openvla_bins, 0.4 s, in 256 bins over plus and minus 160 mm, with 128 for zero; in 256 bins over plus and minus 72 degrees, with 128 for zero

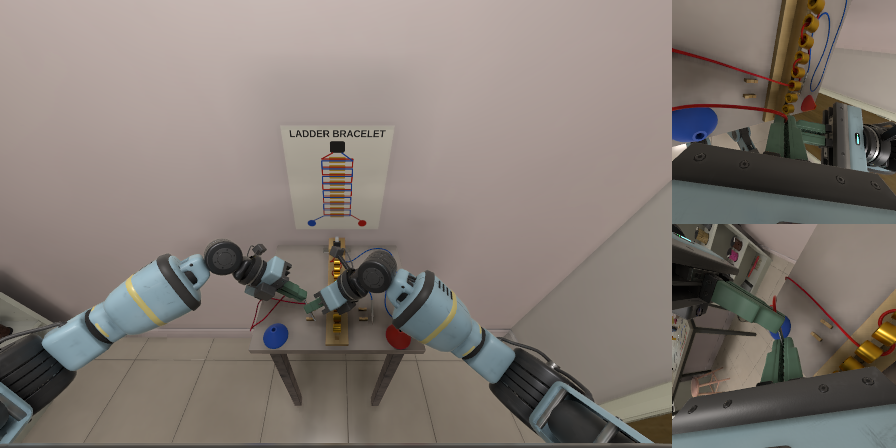R -62 207 557, -71 53 46, 50 -7 86, 3. L -90 179 565, 71 54 46, 71 -54 -46, 4. Base. Head 0 40. Camera 621, 0 -77 -64

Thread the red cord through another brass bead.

128 128 128 128 128 128 61 128 128 128 128 128 128 1 128 128 128 128 128
